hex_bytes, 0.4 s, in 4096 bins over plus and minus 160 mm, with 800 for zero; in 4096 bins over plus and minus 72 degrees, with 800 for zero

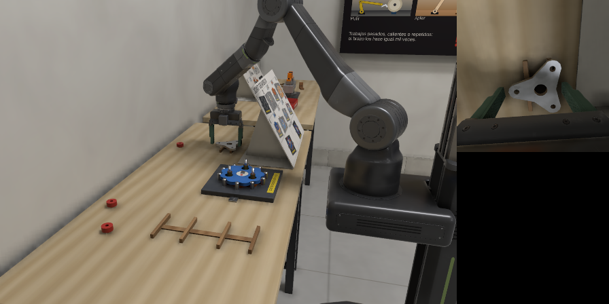R -11 466 1346, 0 100 0, 96 0 -26, 98. Base. Camera 494, 0 35 94, 100 0 0

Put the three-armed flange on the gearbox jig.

7F880280D8008008005DE800800800
